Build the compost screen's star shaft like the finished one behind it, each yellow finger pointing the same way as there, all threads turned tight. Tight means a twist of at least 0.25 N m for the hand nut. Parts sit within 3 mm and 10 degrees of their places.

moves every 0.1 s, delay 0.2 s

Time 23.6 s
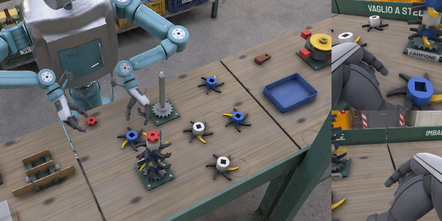C551 R417785467564576501501500400038t515510625i515583625m506543574e319725475 L467803483479579442406500534042t515493625i516414625m506456574e511759563

hold
L501499500
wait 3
L498502493
L495505485e492500488
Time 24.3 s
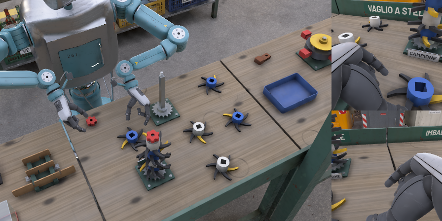C551 R417785467564576501501500400038t515510625i515583625m506543574e319725475 L467803483479579442406500534042t515493625i516414625m506456574e511759563

L492508479e489501483
L492509478t500498500i500504501
L493511480t500495500i500506501
L494512483
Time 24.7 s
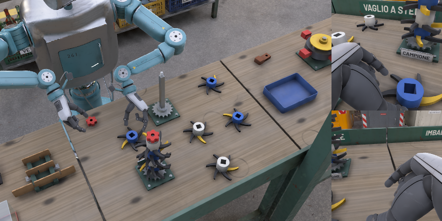C551 R417785467564576501501500400038t515510625i515583625m506543574e319726475 L465805477479579442406500534042t515492625i516414625m506456574e508760558

L496512489t500496500i500504500
L498510494t500497500i500505500
L499505497t500497500i500505500
Lt500497500i500506500
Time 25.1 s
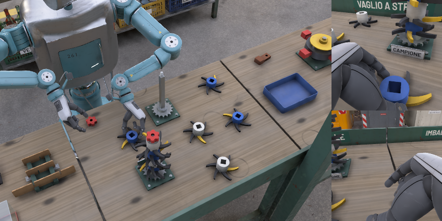C551 R417785467564576501501500400038t515510625i515583625m506543574e319726475 L463810470479579442406500534034t515487625i516421626m506456574e504763554

L500500500t500496500i500506500
Lt500501500i499502500
Lt500493499i500508498m500500499
Lt501485498i501515497m500500497
Lt501478496i502520495
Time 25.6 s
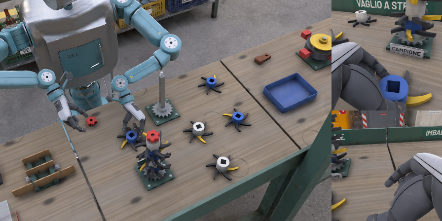C551 R417785467564576501501500400038t515510625i515583625m506543574e319726475 L463811470479579442406500534030t515486625i515426626m506456574e503764553

Lt501479496m500500497
L500498500t501478496i502521495m500500497
L500489500500502500500i503521495m500500497
L500478500500505500500m500500497e507485503
